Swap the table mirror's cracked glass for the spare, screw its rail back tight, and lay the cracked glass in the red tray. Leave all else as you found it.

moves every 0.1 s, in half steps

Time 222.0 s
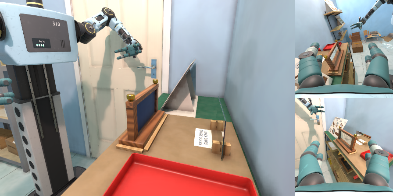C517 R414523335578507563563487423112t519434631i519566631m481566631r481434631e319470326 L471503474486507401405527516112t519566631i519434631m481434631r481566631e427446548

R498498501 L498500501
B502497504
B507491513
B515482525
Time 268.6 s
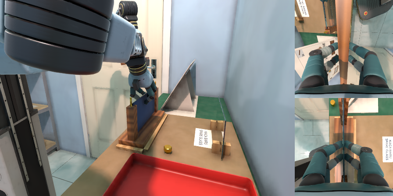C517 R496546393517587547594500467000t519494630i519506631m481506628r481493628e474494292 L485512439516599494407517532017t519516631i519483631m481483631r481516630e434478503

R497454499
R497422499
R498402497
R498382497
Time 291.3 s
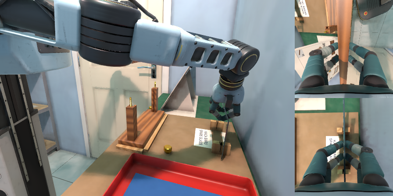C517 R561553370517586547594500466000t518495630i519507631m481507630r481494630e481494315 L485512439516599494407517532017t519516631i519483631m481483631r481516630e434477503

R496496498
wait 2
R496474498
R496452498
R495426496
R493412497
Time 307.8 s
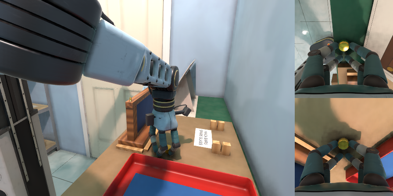C517 R509574350501600500538500408024t518479631i519519632m481510631r481491631e471496287 L501578451500600500594500467025t519520631i519479631m481491631r481509631e443499494

Rm500495500r500505500 Lt500499500i500501500m500503500r500497500
Rt500501500i500498499m500499500r500501500 Lt500495499i500507498m500505498r500495498
Rt500504499i500493498m500495498r500504498 Lt500493498i500510497m500507496r500493496
Rt500505498i500491497m500494496r500506496
Rt500506498i500491497m500493496r500507496 Lr500493497
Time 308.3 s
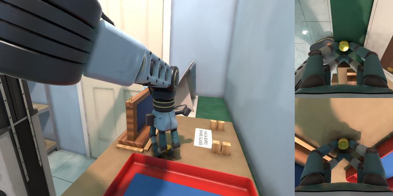C517 R509574350501600500538500408021t518480631i519518631m481507631r481494631e471496287 L501578451500600500594500467021t519518631i519481631m481494630r481506631e443499494

Rm500494497r500506497
hold
R497488499500498500500 L499486498
R497468499 L499468498
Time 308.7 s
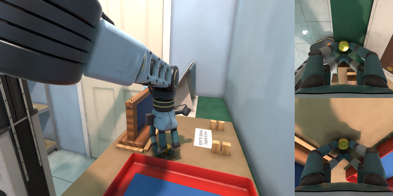C517 R509573350500600500539500408021t518480630i519518631m481507630r481494630e471496287 L501578451500600500594500467021t519518631i519481631m481494630r481506631e443499494

R501440497500486500500e504468492 L499440498500490500500
R501414494500468500500 L502414499500472500500
R503394491500444500500 L506390498500450500500
R505380489500424500500 L511374498500430500500
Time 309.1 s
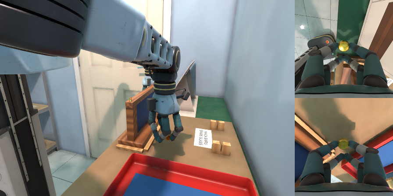C517 R509562350501600500552500415021t518480630i519518631m481507630r481494630e472490285 L502566451500600500598500479021t519518631i519481631m481494630r481506631e442495496

R509370489498408501500 L512362499500416500500e509458506
R510364490498400501500 L514358500498410501500
R509364492498394501500 L513356501499406503500
R504370495498392501500 L513358501499404503500
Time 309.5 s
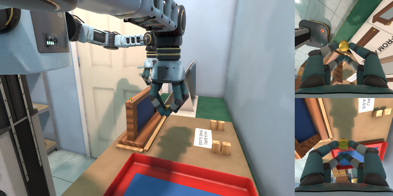C517 R511538348501600500592499460021t518480630i519518631m481507630r481494630e471480282 L504541451501600500594500534021t519518631i519481631m481494630r481506631e443488498

R491382501498392501500 L513364491501402502500
R477398509499392503500 L516376474500396500500
R456418518499392503500 L519400446500394500500
R438440526499394503500e502472506 L521430420500396500500
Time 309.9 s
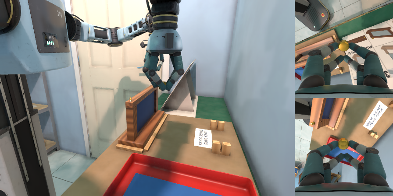C517 R508523349501600500599499513021t518480630i519518631m481507630r481494630e471474282 L507523448501600500565500576021t519518631i519481631m481494630r481506631e448484495

R421464533500400500500 L520460402498404501500
R408484536500408500500 L518484393500412500500e567484442
R408496536498422501500 L513498399500426500500e560480442
R419502531499436503500 L510504416500442500500e546482451
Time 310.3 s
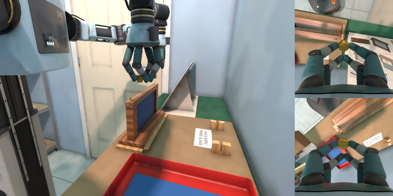C517 R495519355501600500579499562021t518480630i519518631m481507630r481494630e471471283 L510519431500600500519500598021t519518631i519481631m481494630r481506631e459481485

R441502524499456503500 L505502441500460500500
R464502515501474502500 L503502469499478498500
R483500507
hold
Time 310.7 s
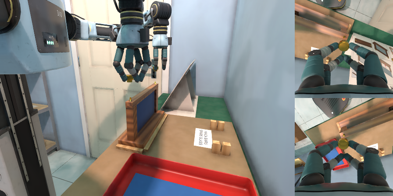C517 R488519358501600500565499576021t518480630i519518631m481507630r481494630e472471284 L511519424500600501502499600021t519518631i519481631m481494630r481506631e463480481

hold
L497498499
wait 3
L496500501
hold
hold
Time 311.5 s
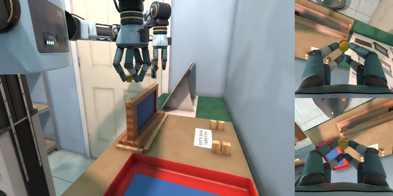C517 R488519358500600500565500576021t518480630i519518631m481507630r481494630e472471284 L511519424500600500502500600021t519518631i519481631m481494630r481506631e463480481

L497498499
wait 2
R498510501 L498508501
R498524501 L497520502
R498538501 L497534502
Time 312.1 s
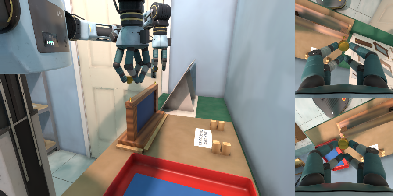C517 R488521359500600500565500576021t518480630i519518631m481507630r481494630e472472284 L511521424500600500502500600021t519518631i519481631m481494630r481506631e463481481

R500542500 L498542501
R497542499 L497542499
R497538499500500500500 L497538499
R497530499 L497530499
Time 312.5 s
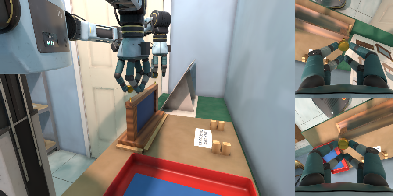C517 R488528359500600500565500576021t518480630i519518631m481507630r481494630e472475284 L511527424500600500502500600021t519518631i519481631m481494630r481506631e462484482

R497522499 L497522499
R497514499 L497516499
R497512499 L497510499
R497510499 L497508499
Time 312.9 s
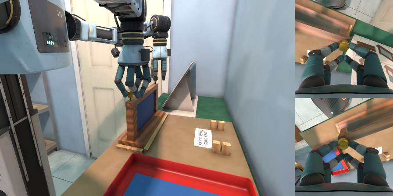C517 R488531359500600500565500576021t518480630i519518631m481507630r481494630e472477284 L511531424500600500502500600021t519518631i519481631m481494630r481506631e462485482

R497510499 L497508499
R497508499 L497510499
R497508499 L497510499
R497508499 L497508499
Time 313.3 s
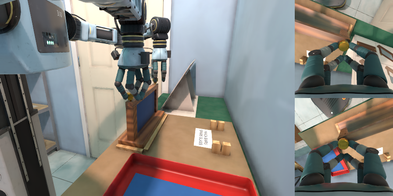C517 R488533359500600500565500576021t518480630i519518631m481507630r481494630e472478284 L511532424500600500502500600021t519518631i519481631m481494630r481506631e461486482

R499508498 L498508501
hold
R497504499
hold
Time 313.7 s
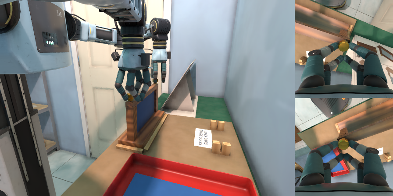C517 R488534359500600500565500576021t518481630i519518631m481507630r481494630e472478284 L511533424500600500502500600021t519518631i519481631m481494630r481506631e461486482

hold
hold
R497502499500508500500 L499502498500508500500
R496502498498518501500 L498502497498518501500
R494502495498542501500 L497502492500542500500
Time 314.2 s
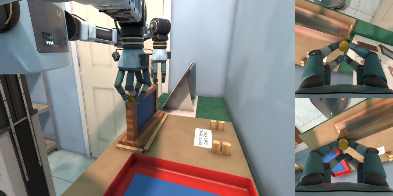C517 R488534358500600500567500574020t518481630i519517631m481507630r481494630e472478284 L511534424500600500505500600021t519518631i519481631m481494630r481506631e462486482

R490502492500570500500 L495502489500570500500
R484502491500604500500 L491502484500604500500
R479502490500630500500 L489502481500630500500
R475502493500648500500 L485502481500648500500
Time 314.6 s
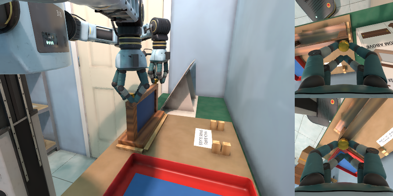C517 R486534357500600501597500523020t518481630i519517631m481507630r481494630e471479282 L510534421500600500561500579021t519518631i519481631m481494630r481506631e462486481

R473502499498654501500e499496498 L479502483500654500500
R473502504498658501500e502498503 L475502488500656500500e498494504
R475502510498658501500e506498508 L474502494500658500500e494494509
R477502513500658500500 L473502499500658500500e494488509
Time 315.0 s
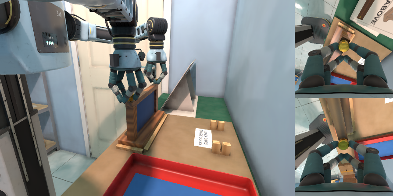C517 R482534357500600501585501448020t518481630i519517631m481507630r481494630e471478282 L507534419500600500599500515021t519518631i519481631m481494630r481506631e462485481

R481502518499656498500 L473502504500658500500e489494515
R486502522500656500500 L475502510500658500500
R491502523498658501500 L479502515500658500500
R497502524498658501500 L482502520500658500500
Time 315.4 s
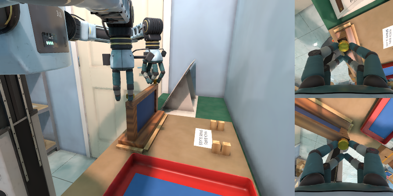C517 R480534361500600501514500401021t518481630i519517631m481507630r481494630e473479284 L503534420500600501573500432021t519518631i519481631m481494630r481506631e460484484

R501502523500658500500 L486502522501656502500
R506502523500658500500 L491502523501656502500
R512502521500658500500 L497502524501656502500
R516502516500658500500e510500522 L503502525498658501500
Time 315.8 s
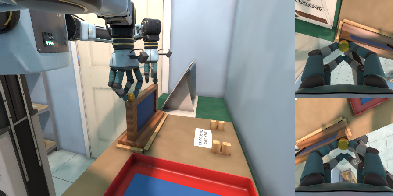C517 R481534365500600500424500435021t518480630i519517631m481507630r481494630e475480288 L502534425501600500482501402021t519518631i519481631m481494630r481506631e458484487

R518502512500658500500e507496514 L507502524500658500500
R522502507500658500500 L512502521500658500500
R523502501500658500500 L516502516503658501500
R522502497500658500500 L520502511501656502500e505490497
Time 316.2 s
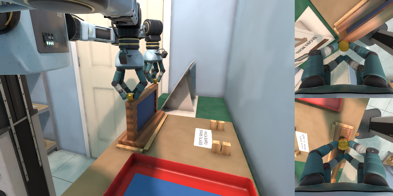C517 R485534366500600500402500519021t518480630i519517631m481507630r481494630e476480290 L504534428500600500412500452021t519518631i519481631m481494630r481506631e456483488

R520502491500658500500 L522502507501656502500
R519502485500658500500 L523500501500656500500
R515502483502650499500 L522502497500650500500
R510502486500608500500 L514502495502608499500
